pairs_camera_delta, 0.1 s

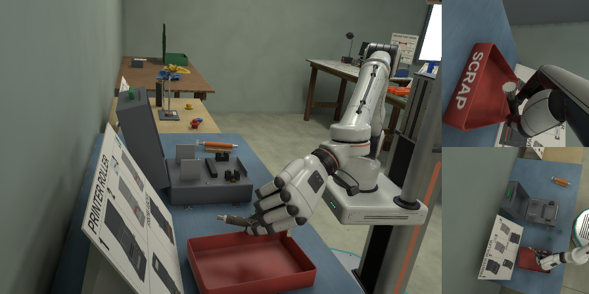R 73 170 780, -79 48 38, -21 36 -91, 1, tips 22 51 176, 23 83 178, 9 64 89, -14 61 79, -31 60 72. Camera 527, 7 -93 -37

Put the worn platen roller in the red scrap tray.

position x=+1 y=+19 z=-17 rotation rx=+0.0 ry=-5.1 rz=-2.1 grip=-1 thumb thumb_x=+4 thumb_y=+24 thumb_z=-8 index index_x=+4 index_y=-25 index_z=-10 middle middle_x=+0 middle_y=+0 middle_z=+0 ring ring_x=+0 ring_y=+0 ring_z=+0 little little_x=+1 little_y=+0 little_z=+0
